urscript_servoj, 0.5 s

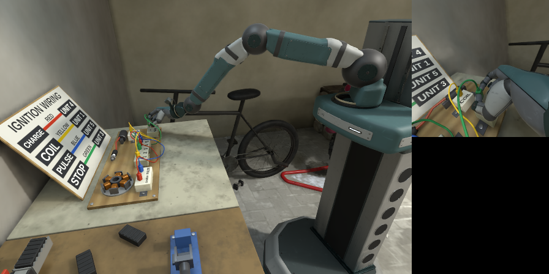R joints 37 69 72 -26 66, 720 -444 893, 83 7 -56, 12 -99 5, 2, tips 18 35 106, 20 58 107, 7 45 63. Torso joints 672. Base. Camera 727 556 1327, -24 -85 -47, -96 29 -5
servoj([0.6384, 1.2025, 1.2576, -0.4597, 1.1475])
rq_move(251)
set_thumb([0.018, 0.035, 0.106])
set_index([0.020, 0.058, 0.107])
set_middle([0.007, 0.045, 0.063])
set_torso([0.672])
set_base([0.000, 0.000, 0.0000])

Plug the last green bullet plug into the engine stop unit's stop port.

servoj([0.6392, 1.2148, 1.2427, -0.4218, 1.1701])
rq_move(255)
set_thumb([0.023, 0.053, 0.095])
set_index([0.021, 0.043, 0.097])
set_base([0.000, 0.000, 0.0002])
